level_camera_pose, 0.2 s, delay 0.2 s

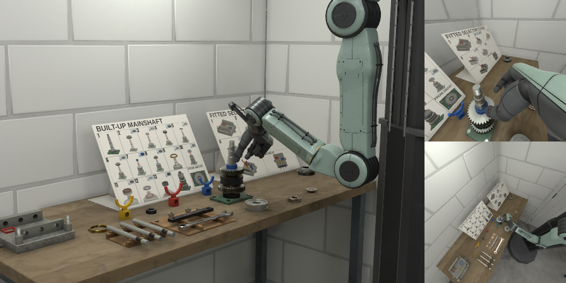R 107 389 1906, -44 82 36, 63 0 78, 26, tips 20 25 149, 20 87 150, 8 53 81, -13 50 72. Base. Camera 1362, 0 17 98, 100 0 0
R527597726456582536563500578026t500500500i500500500m500500500r500500500 B500500500

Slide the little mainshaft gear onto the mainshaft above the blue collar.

R547594740458582539567500574050t500483500i500518500m500500507r500499507
